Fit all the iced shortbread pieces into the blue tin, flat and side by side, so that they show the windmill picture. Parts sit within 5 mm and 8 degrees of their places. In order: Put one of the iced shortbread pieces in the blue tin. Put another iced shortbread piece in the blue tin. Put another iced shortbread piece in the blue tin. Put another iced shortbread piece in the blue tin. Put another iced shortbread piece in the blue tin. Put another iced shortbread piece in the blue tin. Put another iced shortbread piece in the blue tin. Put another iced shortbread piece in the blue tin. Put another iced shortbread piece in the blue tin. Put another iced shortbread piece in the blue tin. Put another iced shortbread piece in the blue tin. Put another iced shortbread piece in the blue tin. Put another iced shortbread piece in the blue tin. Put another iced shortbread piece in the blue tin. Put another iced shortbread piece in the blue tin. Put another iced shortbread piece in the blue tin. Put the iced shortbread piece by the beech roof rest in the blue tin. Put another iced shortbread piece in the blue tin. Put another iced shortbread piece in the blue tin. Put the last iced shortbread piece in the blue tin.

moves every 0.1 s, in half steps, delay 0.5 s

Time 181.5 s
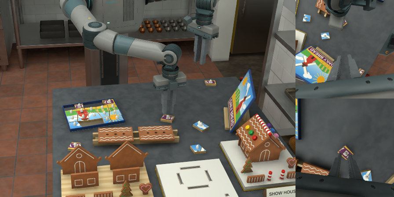C531 R526749635500600500594500534022e447678671 L558702662500600500432500574022e587636743

R498510502
R498504502500500500487
hold
hold
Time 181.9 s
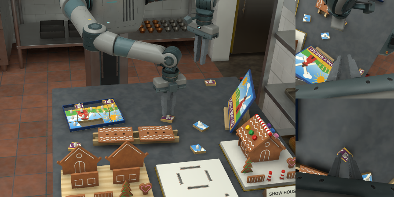C531 R526753637500600500594500534022e447679671 L558702662500600500432500574022e587636743

hold
R498494502
R498480502
R496462502500498500500
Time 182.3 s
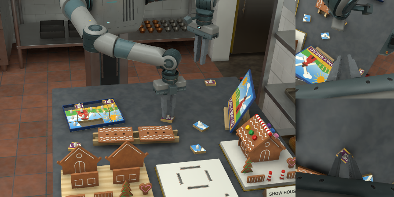C531 R526755637500600500594500534011e447681671 L558702662500600500432500574022e587636743

R484448506500482500500
R468446510500464500500
R450454514500444500500
R436464515500426500500
R418480519500402500500
R402490523500380500500 L498498502
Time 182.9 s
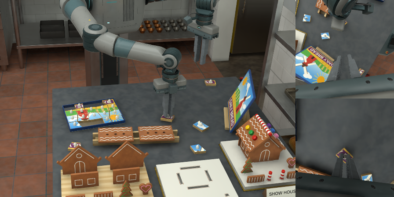C531 R526753637500600500594500534011e447679671 L558702662500600500432500574022e587636743

R388496527500364500500
R382498529500358502500
R382498531502356502500
R382498531502354502500
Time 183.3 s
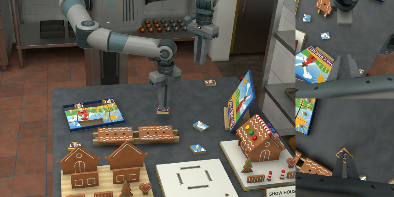C531 R519745638500600500581500558011e439675667 L558702662500600500432500574022e587636743

R382498531502354502500
R382498529502354502500
R382498529502356502500e388496511
R384498529502356502500e392494515
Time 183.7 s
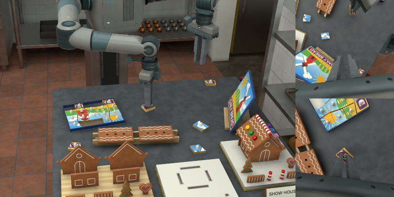C531 R502744642501600499521501598011e419674663 L558702662500600500432500574022e587636743

R384500529500356502500e392494521
R384500531500354502500
R386498529500356502500
R388498529502360502500
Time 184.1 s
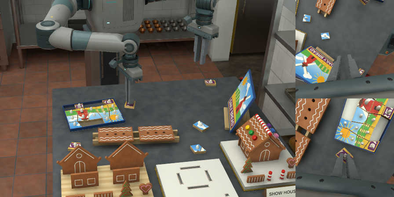C531 R485744646500600499450501587011e399675663 L558702662500600500432500574022e587636743

R402502525502376502500
R416506521502394502500
R436512517500416500500
R452516514500436500500e460500520
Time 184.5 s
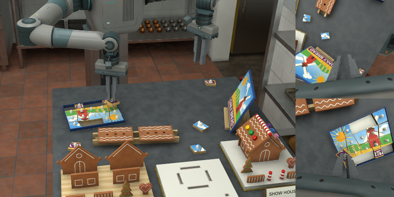C531 R466744650500600499402501521011e379674666 L558702662500600500432500574022e587637743

R470512512500460500500e476500512 Le498506494
hold
R496500504500494502500
hold
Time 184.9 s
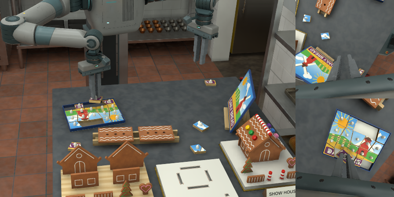C531 R446744655500600500420500441011e363674672 L557702662500600500432500574022e587636743

hold
hold
hold
hold
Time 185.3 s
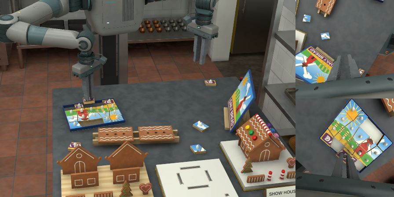C531 R440747657501600500440500420011e357675675 L558702662500600500432500574022e587637743

R502496502
hold
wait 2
R500508502
R500520502
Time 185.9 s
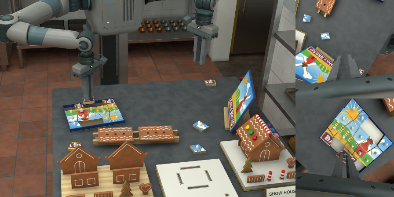C531 R440747657500600500441500420011e357675675 L558702662500600500432500574022e587637743

R500530502
R502532502
R500526502
R500518504
R500510502
R500504502500500500511
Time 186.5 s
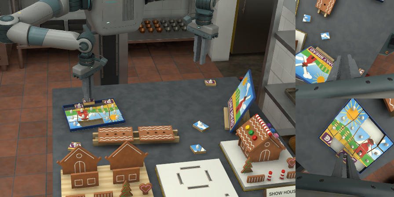C531 R440749657500600500441500420011e357675675 L558702662500600500432500574022e587637743

hold
hold
hold
R500494502
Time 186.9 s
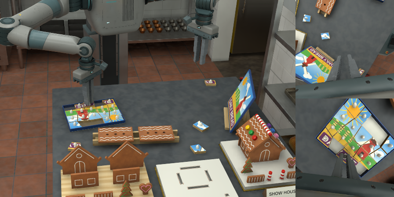C531 R440753657500600500441500420011e357678675 L558702662500600500432500574022e587637743

R500478502
R500462500
R500454492500506500500
R498458476500516500500
R497472438500536500500
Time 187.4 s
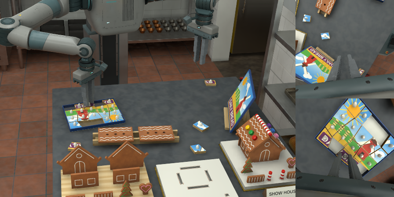C531 R440754656500600500441500420022e357678675 L558702662500600500432500574022e587637743

R495484398500556500500
R491494362500576500500
R489498342498588500500e554500474
R489498330498594500500e570494469
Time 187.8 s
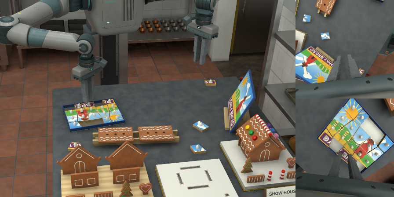C531 R440749656500600500440500420022e357676675 L558702662500600500432500574022e587637743

R490498326498596500500
R489496334498592500500
R489496342496588502500
R489498358496578502500
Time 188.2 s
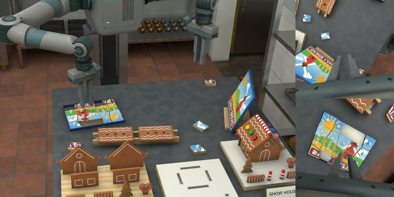C531 R439746638500600501417501444022e360675674 L558702662500600500432500574022e587637743

R491500374496570502500
R493506398496556502500
R495514422496544502500
R496516450496528502500
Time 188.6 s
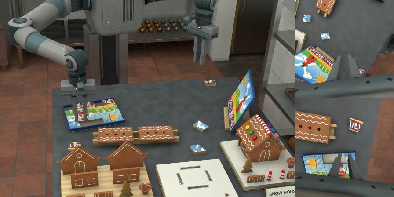C531 R437746610501600502400501495022e372674668 L558702662500600500432500574022e587637743

hold
R500504492496506502500
hold
R500498504
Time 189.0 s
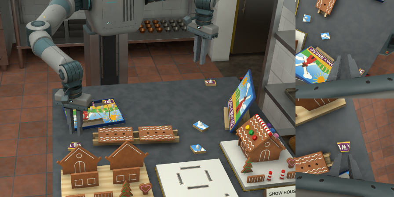C531 R435747589501600502406500533022e391675664 L558702662500600500432500574022e587637743

hold
hold
R500512506
R500524508
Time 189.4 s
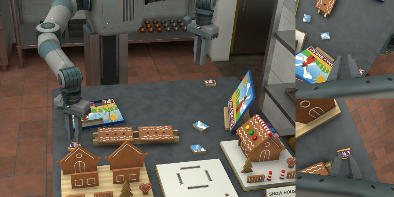C531 R435749584500600501409500542022e401677663 L558702662500600500432500574022e587637743

R500532508
R500528506
R500518504
R500508504500500500487
